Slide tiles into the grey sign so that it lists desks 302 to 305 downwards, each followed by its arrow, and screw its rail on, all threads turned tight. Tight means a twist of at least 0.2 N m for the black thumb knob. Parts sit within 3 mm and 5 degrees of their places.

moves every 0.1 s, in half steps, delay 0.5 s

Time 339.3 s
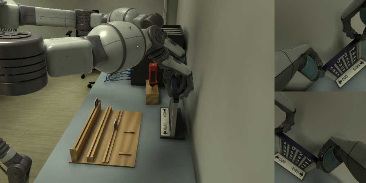C529 R541608442500600501599500488017t521539653i530576654m506577654e441542355 L544608496500600501407500537017t523460653i529423655m505424654e424560566

R504498501497580500500 L500502503499580502500
R503500500497578500500t502506498i500498499m500497499 L500502503499578502500t498495498i500504499
R500498500496550502500t501502500i500499500m500499500e501502579 L502502501500550503500t499498500i500501500m500501500
R499498502498514503500t501500500i500501500m500501500 L501502498502514501500t500501500i500499500m500500499
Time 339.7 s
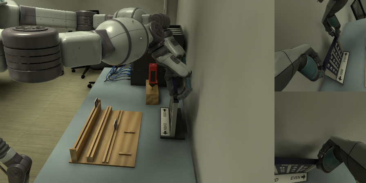C529 R541608442500600501579501439017t521539653i530576654m506577654e444542370 L544608496500600501439500579017t523460653i530423654m505424654e427561561

R499498502499480502500t501499500i500501500 L500500500502480501500m500499500e488500524
R498500503500454500500i500501500m500501500 L500500500500456500500t500501500i500499500m500498500
R497500500500438500500t500498500i500501500 L500500500500438500500i500499500
R497500500500428500500t500496500i500503500m500503500e492486407 L501500498500426500500t500503500i500497500m500497500
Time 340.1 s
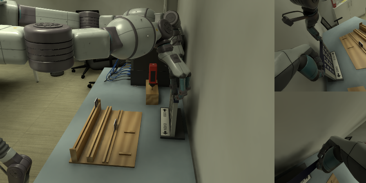C529 R542608442501600501540500408018t520538653i530576654m506577655e445544390 L544608497500600499485501599018t523461653i530423654m505424654e436560547

R497500500500424500500i500504500m500504499 L501500498498422499500i500496500m500497500
R497498500502424501500i500502500 L500498497498424496500
R497504498502426501500m500501500e485500416 L498502496500426497500t500502500i500499500m500498500e473514532
R497502498502428501500i500501500 L501498496500428497500t499501500i500501500e485524514
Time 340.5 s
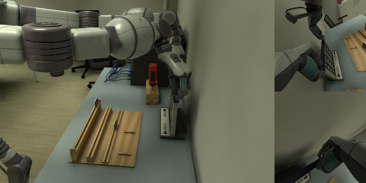C529 R542608442500600500564500423021t521537653i530578654m506579655e445543379 L544608496500600501458499591021t523462653i530421654m505422654e431561556

R498500496503426502500e482498431 L502500497498426499500t499501500
R500500497503424502500i500501501e482496439 L504498498500422497500
R500498497503424500500 L502498497501424498500
R498504496502428501500e488514465 L500502497501428498500
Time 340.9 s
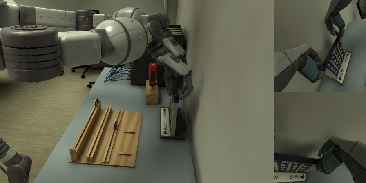C529 R541608442500600499593499462028t521534653i530581654m506583654e443542366 L544608496499600501420499560027t523465653i530417654m505419654e425561564

R501500496503434502500 L503496500501432498500
R502498497503436502500 L503498500501434498500
R500504497503436502500 L501504498502436501500m501500500
R501500498502436501500 L503500500502436501500
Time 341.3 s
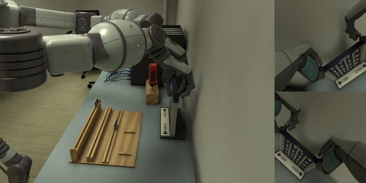C529 R540608442500600499597500524028t521534653i530582655m506582655e440541350 L544609496499600499400499502028t522466653i530418654m505418654e425564564

R501502498502436501500 L503498500502436501500e537496440
R501502498502436501500t500502500i500497500m500498500 L501500498502436501500t499498500i500501500m500502500
R501500498502440501500t500505500i500494500m500495500 L503498500503438500500t499495500i500504500m500505500
R500500500500448503500t500505500i500494500m500495500e513512555 L501502498503446502500
